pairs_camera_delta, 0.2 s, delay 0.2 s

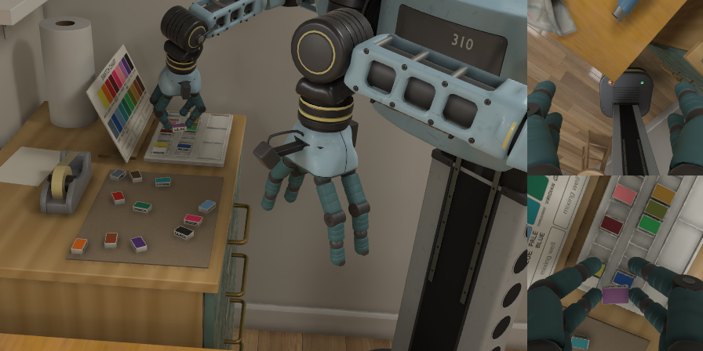R -186 -124 1330, -17 69 71, 93 -14 35, 25, tips 19 -21 131, 19 20 131, -19 22 132, -19 -22 131. L 60 56 758, -5 87 50, -59 -43 68, 112, tips 19 66 131, 19 -66 131, -19 -66 131, -19 66 131. Base. Camera 1446, 6 -87 -49

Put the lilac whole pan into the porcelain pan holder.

R: position x=-23 y=-40 z=+109 rotation rx=-0.8 ry=+15.3 rz=+9.0 grip=+1 thumb thumb_x=+0 thumb_y=+0 thumb_z=+0 index index_x=+0 index_y=+0 index_z=+0 middle middle_x=+0 middle_y=-3 middle_z=-1 ring ring_x=+0 ring_y=+3 ring_z=-1 | L: position x=+0 y=+0 z=+0 rotation rx=+0.0 ry=-0.1 rz=+0.1 | base forward=+0 left=+0 turn_left=+0.0
